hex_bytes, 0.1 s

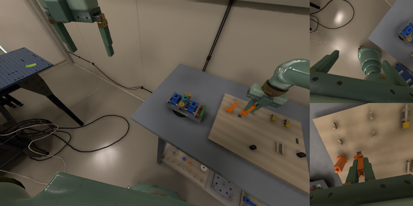R 448 431 306, 0 100 0, 83 0 -56, 13. L -186 156 324, 0 100 0, 98 0 -19, 110. Base. Camera 514, 0 78 62, 100 0 0

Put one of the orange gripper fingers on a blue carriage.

7FE805793800800800FFF800800800800800800000800800800
